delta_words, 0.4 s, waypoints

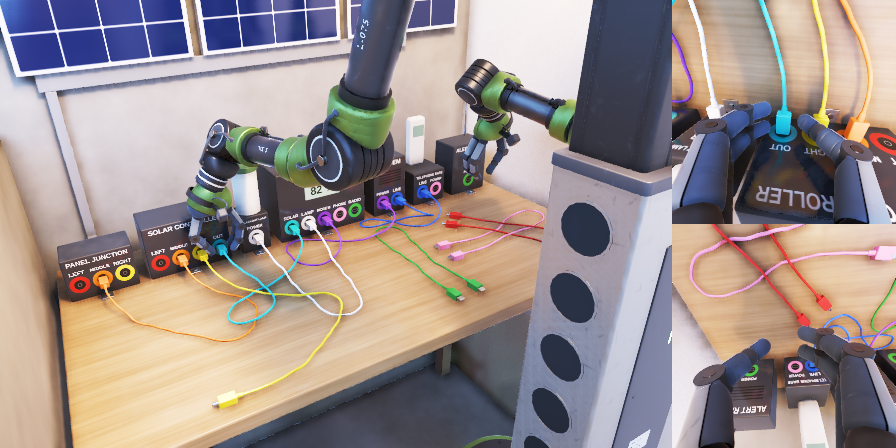R 331 453 1162, -8 99 15, -88 0 -47, 29, tips 0 -24 145, 12 23 146, -12 23 147. L -271 531 981, 5 99 12, -90 10 -43, 29, tips 0 24 146, 12 -22 147, -12 -22 147. Base. Camera 584, -2 45 89, 100 4 0

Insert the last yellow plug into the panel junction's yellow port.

R right 0 tipaway 0 close 1t500500500i500500500m500500500 L right 27 up 26 near 127 tipnear 1 ccw 28 tipleft 1 open 2t500500500i500500500m500500500 B500500500
